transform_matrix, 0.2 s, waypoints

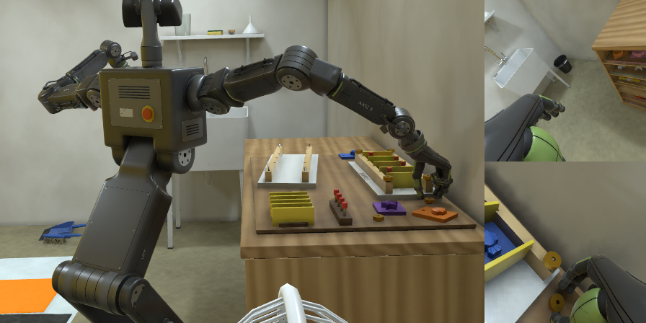R 169 -795 42, 1 0 -100, 71 -70 0, 35, tips 15 22 124, 24 71 125, 6 72 125, -10 40 66, -22 39 59. L 426 433 238, 0 0 -100, -100 0 0, 96, tips 15 12 123, 21 -106 124, 4 -106 125, -13 -107 122, -28 -104 102. Base. Camera -1314 -1103 445, 84 50 -21, 51 -86 -3
right matrix: 0.704 0.711 0.007 0.169 0.711 -0.704 0.004 -0.795 0.008 0.002 -1.000 0.042; gripper: 0.035; thumb: 0.015 0.022 0.124; index: 0.024 0.071 0.125; middle: 0.006 0.072 0.125; ring: -0.010 0.040 0.066; little: -0.022 0.039 0.059
left matrix: 0.000 -1.000 -0.001 0.426 -1.000 0.000 0.000 0.433 0.000 0.001 -1.000 0.238; gripper: 0.096; thumb: 0.015 0.012 0.123; index: 0.021 -0.106 0.124; middle: 0.004 -0.106 0.125; ring: -0.013 -0.107 0.122; little: -0.028 -0.104 0.102
base: 0.000 0.000 0.000

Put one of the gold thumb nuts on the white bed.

right matrix: 0.697 0.717 -0.003 0.169 0.717 -0.697 0.000 -0.795 -0.002 -0.002 -1.000 0.032; gripper: 0.034; thumb: 0.015 0.024 0.124; index: 0.024 0.069 0.125; middle: 0.006 0.070 0.125; little: -0.021 0.039 0.060
left matrix: 0.000 -1.000 -0.002 0.426 -1.000 0.000 -0.002 0.434 0.002 0.002 -1.000 0.238
